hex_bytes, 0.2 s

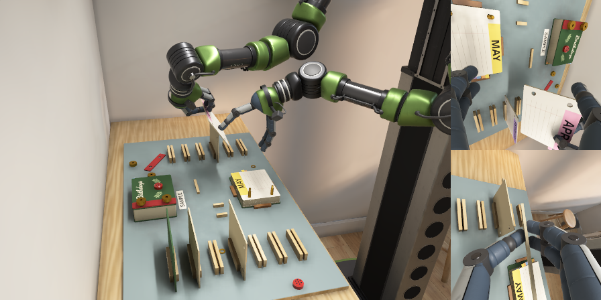R -55 434 1063, 42 59 69, 78 -62 5, 0, tips 0 -7 144, 12 7 146, -12 7 146. L 59 468 947, -52 85 -3, -84 -51 -19, 120, tips 0 69 146, 12 -68 147, -12 -68 147. Base. Camera 1484, 1 48 88, 100 -1 0

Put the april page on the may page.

71D8467F769682A750FF48008008008008008008008008007518967D96EF7B58160B6800800800800800800800800800800800800
